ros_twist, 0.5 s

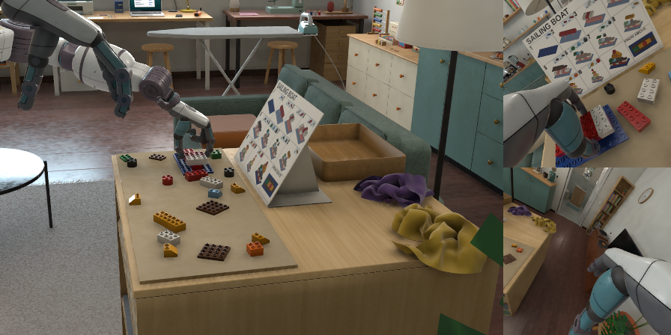R 632 -366 486, -1 0 -100, 100 0 -1, 119, tips 21 -14 152, 30 130 154, 6 130 155. L 707 650 59, 0 0 -100, -96 -29 1, 41, tips 22 -15 153, 21 -97 155, 9 -55 78. Base. Camera 909 -1314 736, -1 94 -35, 100 2 2

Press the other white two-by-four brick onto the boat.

right_twist: {linear: {x: 0.000, y: 0.000, z: 0.000}, angular: {x: 0.00, y: 0.00, z: 0.00}}
right_gripper: {position: 0.119}
right_thumb: {thumb_x: 0.000, thumb_y: 0.000, thumb_z: 0.000}
right_index: {index_x: 0.000, index_y: 0.000, index_z: 0.000}
right_middle: {middle_x: 0.000, middle_y: 0.000, middle_z: 0.000}
left_twist: {linear: {x: 0.028, y: -0.066, z: 0.072}, angular: {x: 0.00, y: 0.00, z: -0.42}}
left_gripper: {position: 0.051}
left_thumb: {thumb_x: -0.002, thumb_y: 0.010, thumb_z: 0.000}
left_index: {index_x: 0.000, index_y: -0.019, index_z: 0.000}
left_middle: {middle_x: 0.000, middle_y: 0.002, middle_z: 0.024}
cmd_vel: {linear: {x: 0.000, y: 0.000}, angular: {z: 0.000}}
